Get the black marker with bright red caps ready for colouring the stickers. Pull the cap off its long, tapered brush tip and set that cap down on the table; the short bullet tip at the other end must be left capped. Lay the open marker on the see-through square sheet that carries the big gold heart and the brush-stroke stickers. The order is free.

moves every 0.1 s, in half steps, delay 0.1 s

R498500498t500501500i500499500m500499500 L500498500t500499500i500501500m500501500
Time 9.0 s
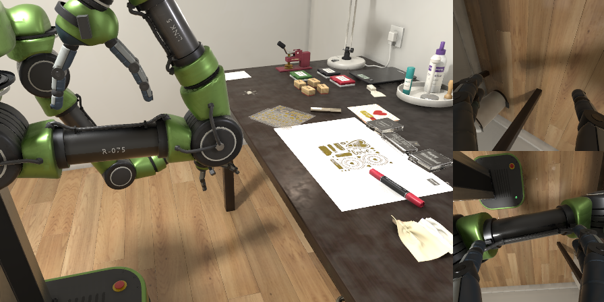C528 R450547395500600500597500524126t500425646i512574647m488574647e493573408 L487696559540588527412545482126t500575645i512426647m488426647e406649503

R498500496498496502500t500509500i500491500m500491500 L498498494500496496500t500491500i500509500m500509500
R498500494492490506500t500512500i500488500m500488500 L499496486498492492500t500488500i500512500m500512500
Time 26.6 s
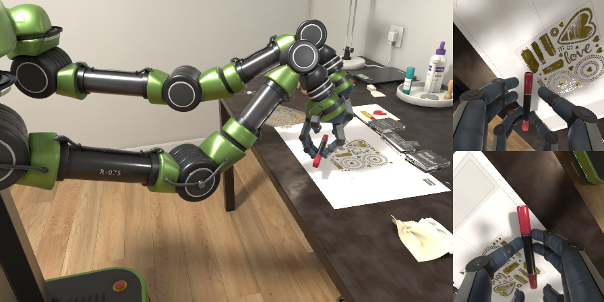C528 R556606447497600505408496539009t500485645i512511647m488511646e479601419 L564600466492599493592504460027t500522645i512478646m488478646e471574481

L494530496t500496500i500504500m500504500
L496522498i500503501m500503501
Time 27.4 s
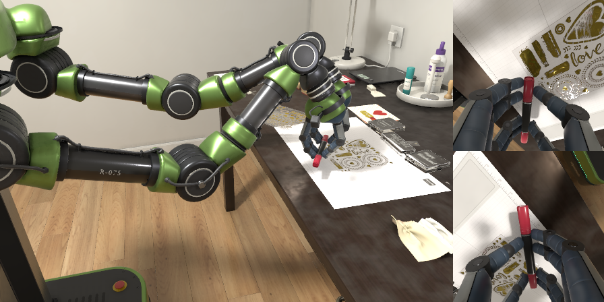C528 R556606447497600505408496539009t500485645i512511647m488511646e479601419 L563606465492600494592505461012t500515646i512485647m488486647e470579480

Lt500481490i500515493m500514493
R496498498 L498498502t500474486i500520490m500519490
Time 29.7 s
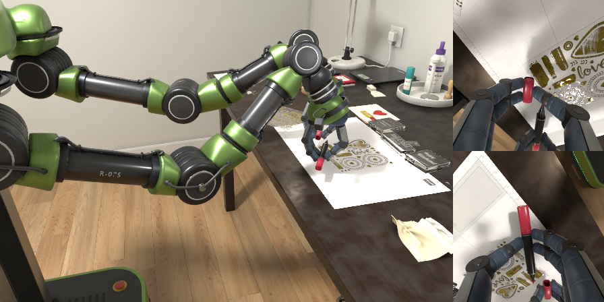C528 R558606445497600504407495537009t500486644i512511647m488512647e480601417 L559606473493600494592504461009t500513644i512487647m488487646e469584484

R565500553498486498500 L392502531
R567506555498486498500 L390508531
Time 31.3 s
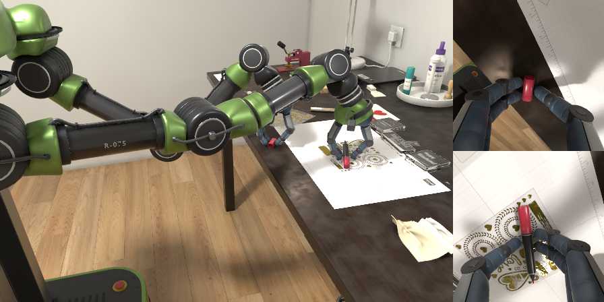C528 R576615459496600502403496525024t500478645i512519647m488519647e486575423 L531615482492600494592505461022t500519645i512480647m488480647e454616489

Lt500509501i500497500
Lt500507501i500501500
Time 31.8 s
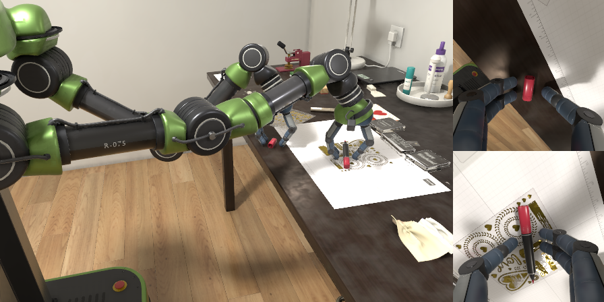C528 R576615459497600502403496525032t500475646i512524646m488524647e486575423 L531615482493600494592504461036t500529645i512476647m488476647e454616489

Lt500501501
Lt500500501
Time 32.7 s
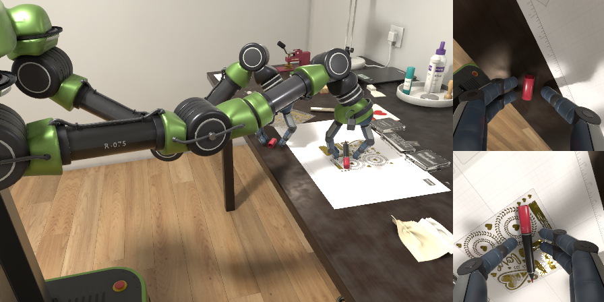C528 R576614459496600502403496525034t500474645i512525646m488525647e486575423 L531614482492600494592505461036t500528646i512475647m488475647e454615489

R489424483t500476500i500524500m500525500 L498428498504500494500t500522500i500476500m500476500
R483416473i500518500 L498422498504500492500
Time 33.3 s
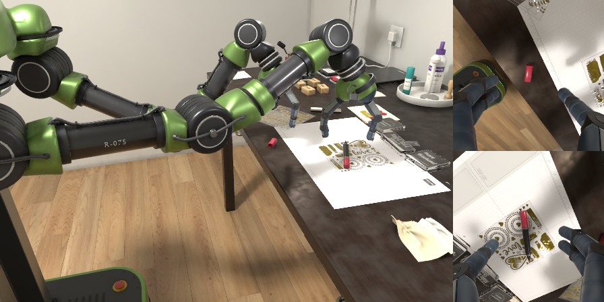C528 R574596454497600502403496525090t500446646i512552647m488553647e487573421 L531598482497600497592501462089t500554646i512448647m488447647e460607488

R489474481
L498488500
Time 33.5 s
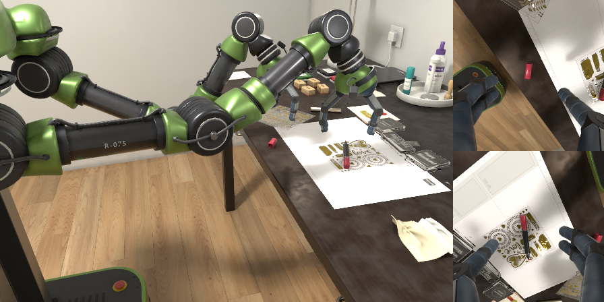C528 R572592451497600502403496525090t500446646i512553647m488553647e487574420 L530594482500600498592500462090t500554646i512447647m488447646e461605488

hold
hold
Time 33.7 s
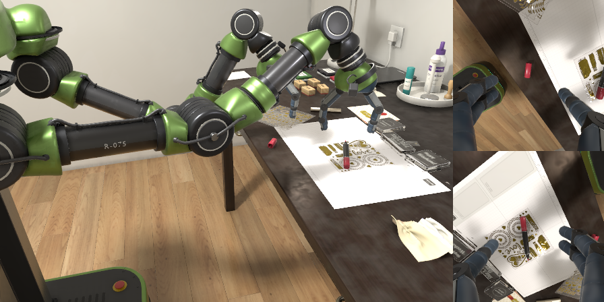C528 R572590450497600502403496525090t500446646i512553647m488553647e488574420 L530592482500600498592499462090t500554646i512447647m488447646e461605488

hold
hold
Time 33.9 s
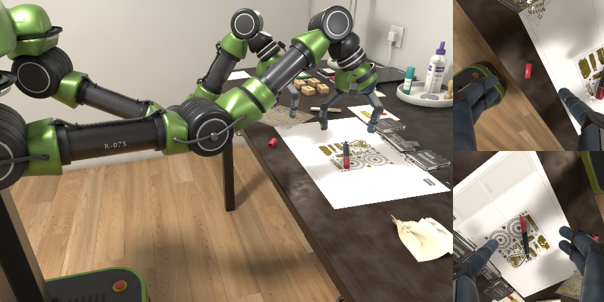C528 R572590450497600502403496525090t500446646i512553647m488553647e488574420 L530592482500600498592499462090t500554646i512447647m488447646e461605488

hold
hold
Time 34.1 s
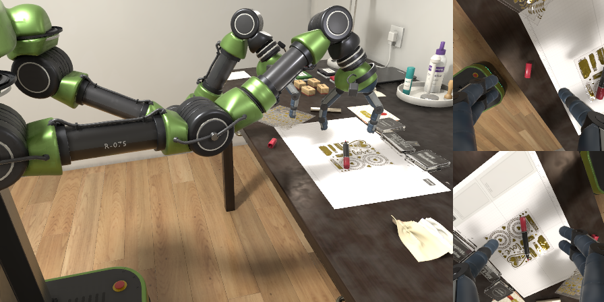C528 R572590450496600502403496525090t500446646i512553647m488553647e488574420 L530592482500600498592499462090t500554646i512447647m488447646e461605488

hold
hold
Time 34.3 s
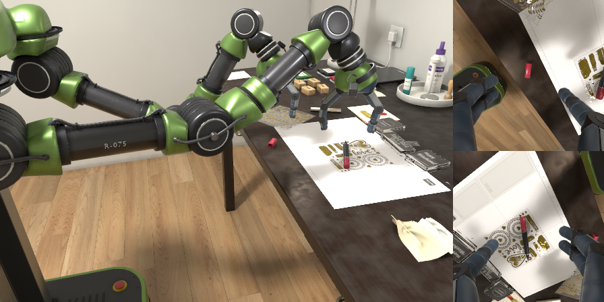C528 R572590450496600502403496525090t500446646i512553647m488553647e488574420 L530592482500600498592499462090t500554646i512447647m488447646e461605488

hold
hold
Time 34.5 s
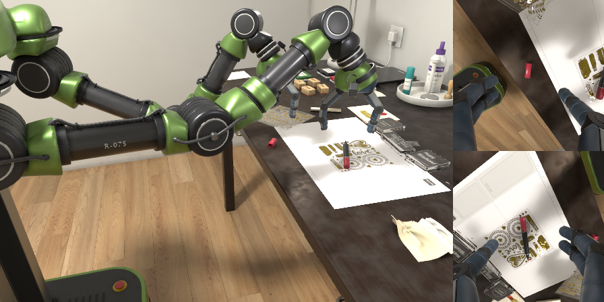C528 R572590450496600502403496525090t500446646i512553647m488553647e488574420 L530592482500600498592499462090t500554646i512447647m488447646e461605488

done
